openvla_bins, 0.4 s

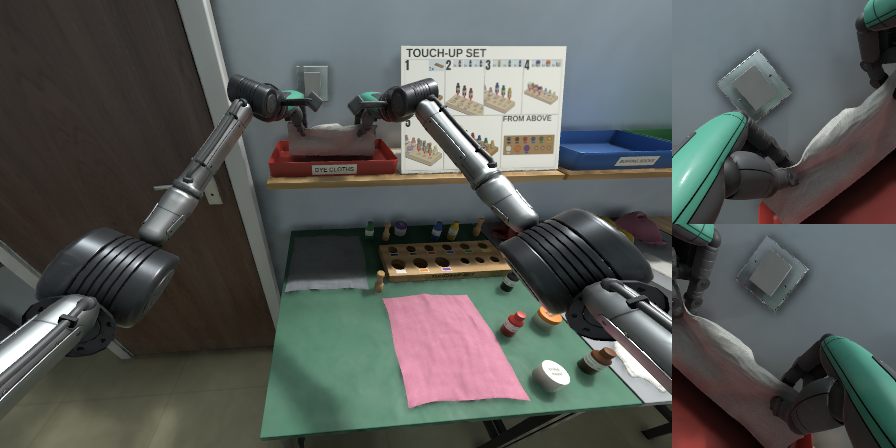R 63 -255 609, -18 34 92, -27 -92 28, 0, tips 15 39 123, 16 54 124, 7 45 63, -10 43 56, -22 42 51. L -89 -253 600, 12 33 94, -16 94 -31, 0, tips 16 -41 126, 18 -55 127, 6 -45 63, -10 -43 56, -22 -41 51. Base. Head 0 28. Camera 1297, 0 -81 -59

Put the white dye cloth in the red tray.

128 150 122 107 132 123 0 128 128 128 128 128 128 128 128 128 128 128 128 128 128 128 129 150 122 107 125 131 0 128 128 128 128 128 128 128 128 128 128 128 128 128 128 128 128 128 128 128 128
